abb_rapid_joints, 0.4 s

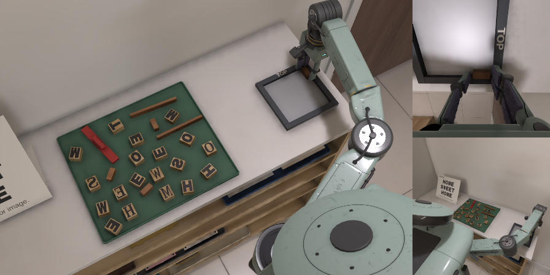R joints 83 105 -90 62 -77 97 -100, 629 -491 37, 0 0 -100, 99 -16 0, 43. Torso joints 568. Base. Camera 147 267 1226, 36 -27 -89, -61 -79 -1
MoveAbsJ [82.6,105.1,-89.9,62.3,-76.5,97.3,-100.4], vmax, fine, tool0;
g_MoveTo 43.0;
Set_torso [568.4];
Set_base [0.0,0.0,0.0];

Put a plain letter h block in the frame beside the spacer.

MoveAbsJ [82.3,105.9,-89.5,61.4,-76.1,98.2,-100.8], vmax, fine, tool0;
g_MoveTo 46.0;
Set_base [-0.2,-0.1,0.0];
